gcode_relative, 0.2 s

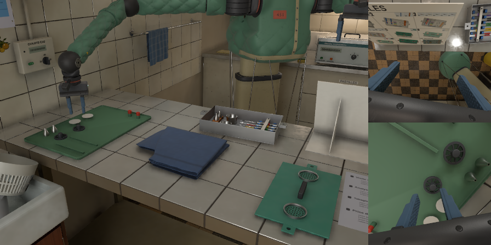R 369 -1043 95, 0 1 -100, 3 -100 -1, 40. L 657 3 398, 0 0 -100, -81 -59 0, 110. Base. Camera 1707 -849 589, -90 18 -40, 20 98 0

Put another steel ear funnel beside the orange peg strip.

T1 G91 G1 X-3.2 Y-52.2 Z-5.1 A0.1 B-0.1 C3.4 S39.9
